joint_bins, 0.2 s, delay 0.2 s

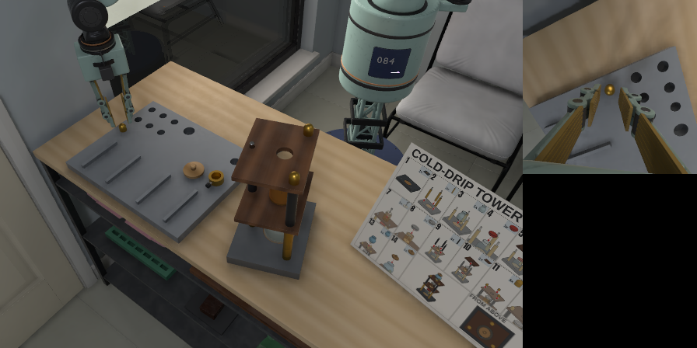R joints 61 60 73 0 46 -89, 498 -838 902, 0 0 -100, -46 89 0, 37. Torso joints 223. Base. Camera 1480 -336 1774, -67 -5 -74, -8 100 1

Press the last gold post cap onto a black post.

128 130 128 128 127 128 53 128 128 128 128
